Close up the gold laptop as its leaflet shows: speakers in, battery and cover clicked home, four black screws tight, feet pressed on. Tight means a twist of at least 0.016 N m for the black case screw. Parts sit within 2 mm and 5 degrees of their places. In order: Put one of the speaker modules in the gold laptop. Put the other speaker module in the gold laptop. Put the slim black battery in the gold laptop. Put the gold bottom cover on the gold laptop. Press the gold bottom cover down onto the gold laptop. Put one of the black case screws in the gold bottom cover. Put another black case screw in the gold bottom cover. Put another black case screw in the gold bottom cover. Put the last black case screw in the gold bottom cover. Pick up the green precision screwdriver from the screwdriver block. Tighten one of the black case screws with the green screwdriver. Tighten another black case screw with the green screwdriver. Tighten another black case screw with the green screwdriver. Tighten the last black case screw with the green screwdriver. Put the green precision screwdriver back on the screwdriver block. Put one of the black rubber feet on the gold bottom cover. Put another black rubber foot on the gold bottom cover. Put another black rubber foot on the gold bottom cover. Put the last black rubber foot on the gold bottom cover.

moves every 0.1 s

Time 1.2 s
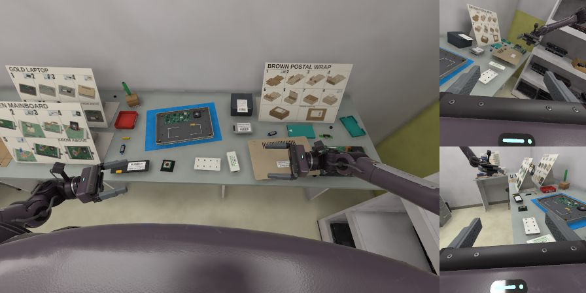C558 R541650329401511508508503600110e616582262 L422642312595508532532473409110e369564247

R501499499500500500460 L501499499500500500460
R505502500499505497460 L502503499498496503460
R512506503496512492460 L504510499494489508460
R520510505493519488500 L507516498490484512500
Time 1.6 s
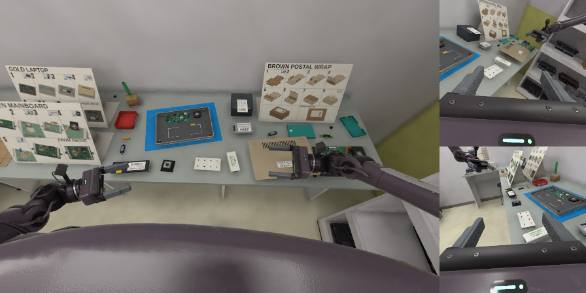C558 R545652330404520519521506598093e618581257 L423645312590517541544471415090e369560248

R526511507492525485460 L509520498488480515460
R529512507492527484460 L508522498487477517460
R530513507492527483469 L506522497486477517471
R530514507492527483500 L505523497486477517500
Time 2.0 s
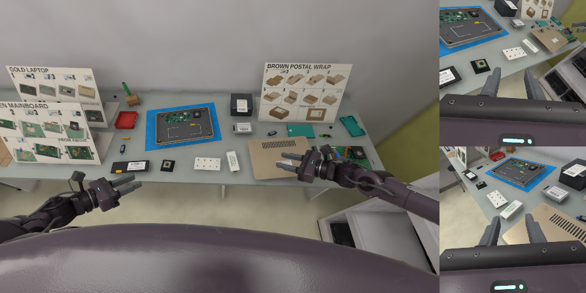C558 R557657334427546550560508580040e624574245 L426655312564548561576471442040e368549256

R529513506491527483500 L504523497486477517500
R530512505489527485500 L504522495486477517500
R530512504486527489500 L504522494486477517500
R530513501484527492500 L503520494487478516500
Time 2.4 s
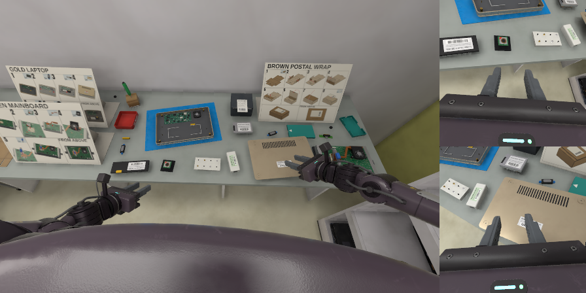C558 R570663336462569562588506547040e626570240 L429665310526573564596485478040e368552254

R530512501482526494500 L502517494489481515500
R529512501482526495500 L502512495491485512500
R529511500482527494500 L502508496493489508500
R527511499482526495500 L500505497496494505500
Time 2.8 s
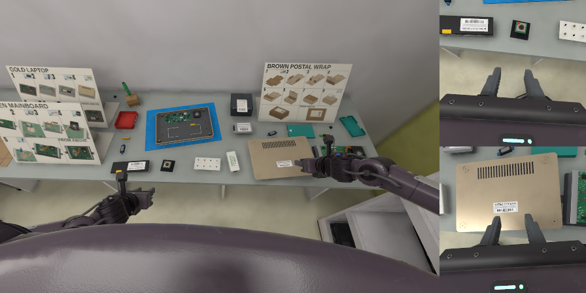C558 R583669337491586550600506507040e625571244 L429670309501582557600499499040e369566245

R524509499484523496500
R519507498487518496500
R512504498491512497500
R506502498495507499500
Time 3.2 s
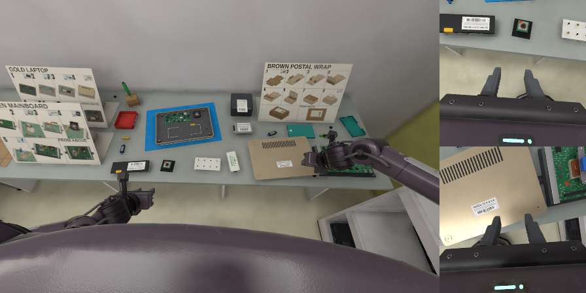C558 R591672336506594535598501482040e622576251 L429671308500583556600500500040e370568243

hold
hold
hold
hold
hold
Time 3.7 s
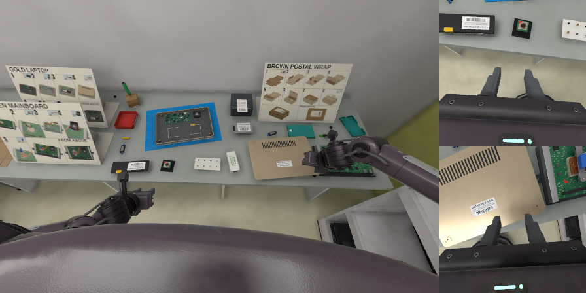C558 R591672336506594534598500480040e622576252 L429671308500583556600500500040e370567244

B501501500
B506504501
B516511503
B526518505
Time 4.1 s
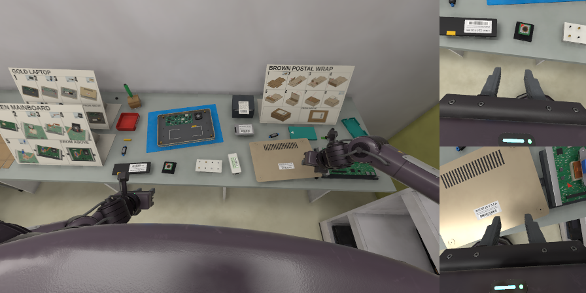C558 R590672337506594534598501481040e621577253 L429670309500582557600501500040e369568245

B535524507
R496500504499500499500 B542529508
B547532509
B547533509
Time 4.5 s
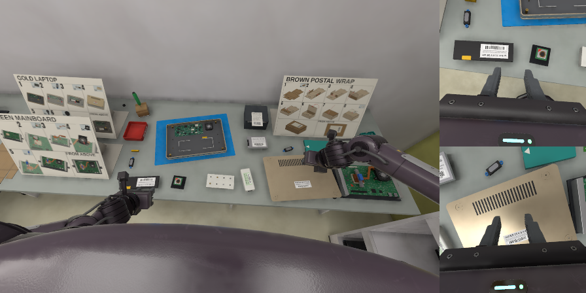C558 R591672336507594533598500481040e623577249 L429671308500583556600500500040e371567241

B546532509
B543529508
B537525507
B529520506
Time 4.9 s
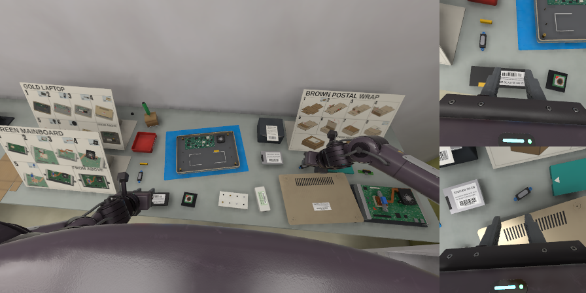C559 R591672335507594533598500481040e623576248 L430671307500583556600500500040e371567241

B520514504
B509506502
hold
hold
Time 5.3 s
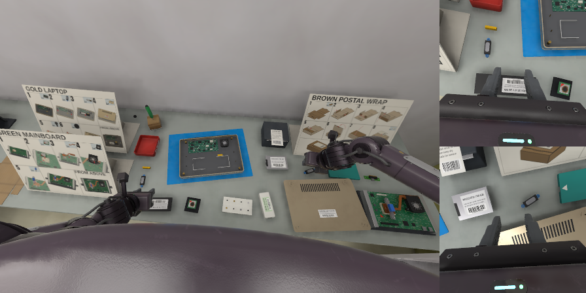C558 R591671335507594533598500480040e623576251 L430671307500583556600500500040e370567243

hold
hold
hold
hold
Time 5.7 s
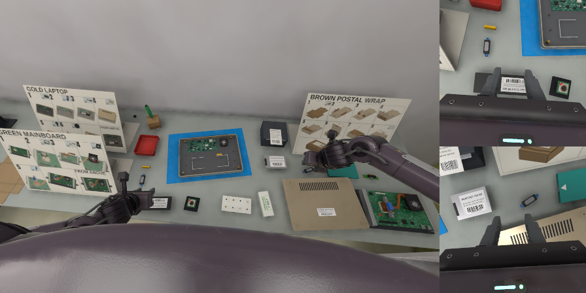C558 R591672336507594533598500480040e622576252 L429671308500583556600500500040e370568243

hold
hold
hold
L493506504500499500492
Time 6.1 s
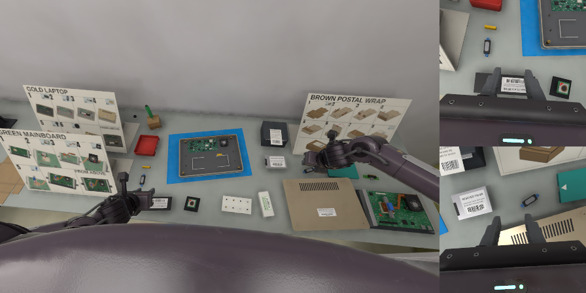C558 R591672336507594533598500481040e622576252 L429671308500583556600500500040e370567244

L484515510
L476521515501498500500
R499499500 L472524517501497500500
L471525517501497500500
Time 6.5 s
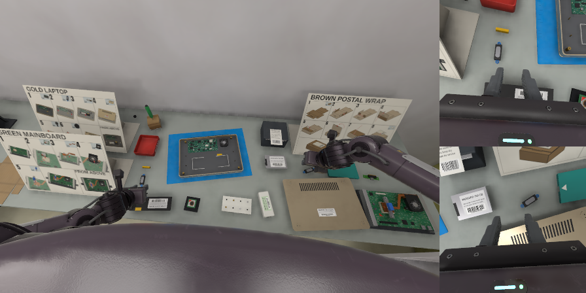C558 R591672336507594533598500481040e622576252 L418681316498582557600500504032e371571242

L472525516501498500500
L475521514501498500500
L480517512
L486512508500499500500
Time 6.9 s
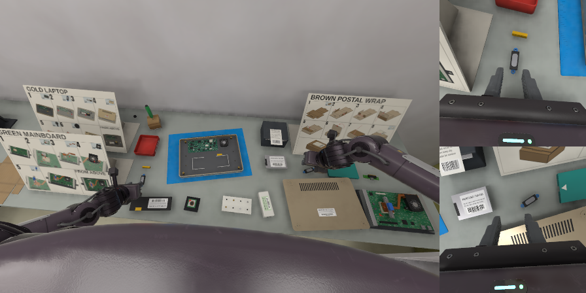C558 R591672336507594533598500481040e622576252 L408690322497581558600500506032e373578242

L491508505500499500500
L495503502
hold
hold
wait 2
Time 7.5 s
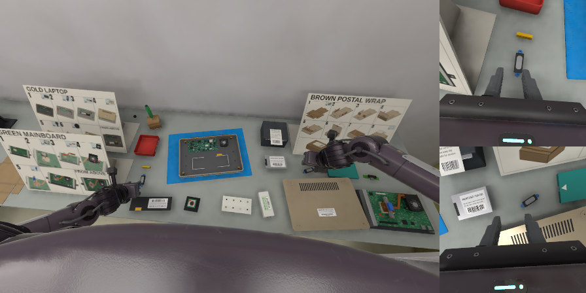C558 R591672336507594533598500481040e622576252 L406692323496581558600500507032e374580242

L500499498
hold
hold
hold
L504507509500502500500
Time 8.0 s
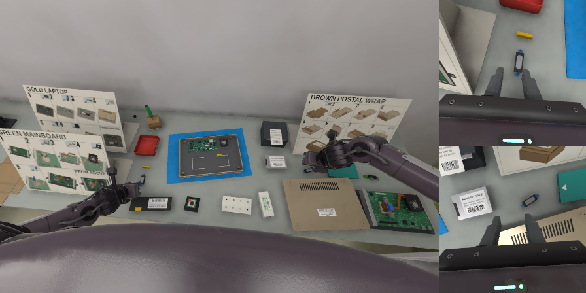C558 R591672336507594533598500481040e622576252 L406692323496582558600500507032e374579241

L507515518500504500500
L507516518500503500500
L505513514500502500500
L502511509
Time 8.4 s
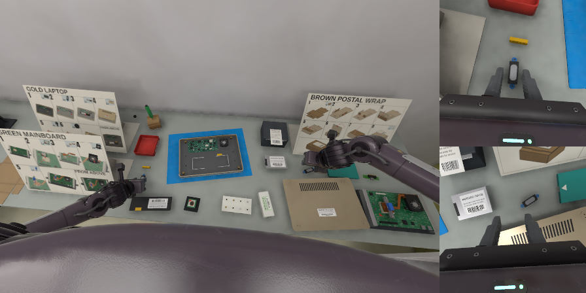C558 R591672336507594533598500480040e622576252 L409698330499582558600500502032e379589243

L500509506501501500500
L500505503
L500501500500500500500
hold
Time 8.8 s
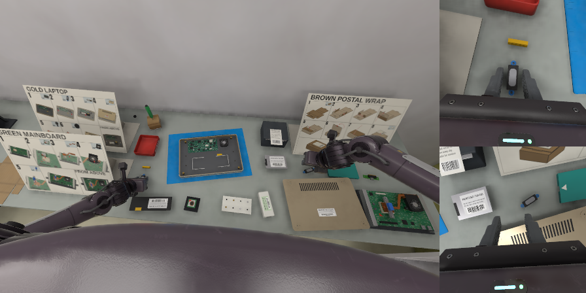C558 R591672336507594533598500481040e622576252 L409701332499581558600500501032e381592244

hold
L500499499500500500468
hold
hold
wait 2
